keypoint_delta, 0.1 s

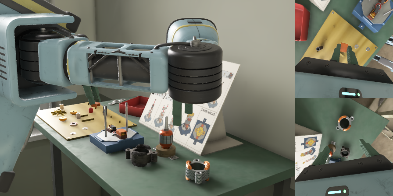R 95 340 1020, 0 100 0, -37 0 -93, 94. L -188 414 1405, 30 94 -19, -55 0 -83, 21. Base. Camera 500, 0 28 96, 100 0 0

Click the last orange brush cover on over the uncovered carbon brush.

R500500500 L530500450496500501491500478 B500500500
